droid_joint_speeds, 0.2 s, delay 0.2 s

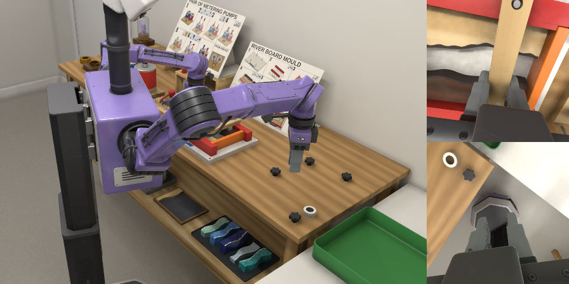R joints 169 42 16 105 -16 -95 73, 456 -331 262, 0 0 -100, -39 -92 0, 26. L joints 143 90 34 124 -58 -107 -91, 393 374 78, 0 0 -100, -35 94 0, 25. Torso joints 747. Base. Camera -120 -1261 958, 29 81 -51, 95 -32 4

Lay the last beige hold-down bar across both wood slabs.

[0.00, 0.00, 0.00, 0.00, 0.00, 0.00, 0.00, 0.72, 0.00, 0.04, 0.00, 0.04, -0.02, -0.03, 0.03, 1.00, 0.000, 0.000, 0.000, 0.00]
